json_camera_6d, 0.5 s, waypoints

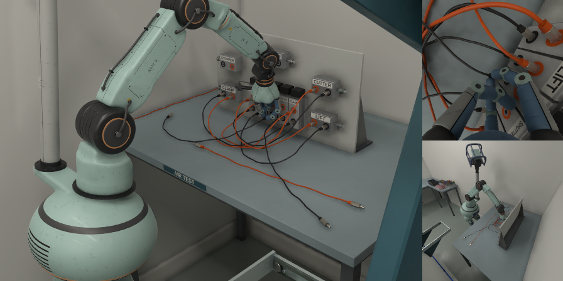R 187 -84 1811, 9 71 70, 74 -52 43, 16, tips 0 28 100, 9 0 143, -10 1 143. Base. Camera 778, -4 -90 -43
{"arm": {"position": [0.187, -0.084, 1.811], "rotation": [-0.665, -0.479, 0.573, 0.741, -0.515, 0.430], "gripper": 0.016, "thumb": [0.000, 0.028, 0.100], "index": [0.009, 0.000, 0.143], "middle": [-0.010, 0.001, 0.143]}, "base": [0.000, 0.000, 0.000]}

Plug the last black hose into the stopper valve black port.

{"arm": {"position": [0.193, -0.087, 1.817], "rotation": [-0.662, -0.478, 0.577, 0.715, -0.634, 0.296], "gripper": 0.001, "thumb": [0.000, 0.028, 0.101], "index": [0.005, 0.004, 0.142], "middle": [-0.005, 0.004, 0.142]}, "base": [0.000, 0.000, 0.000]}
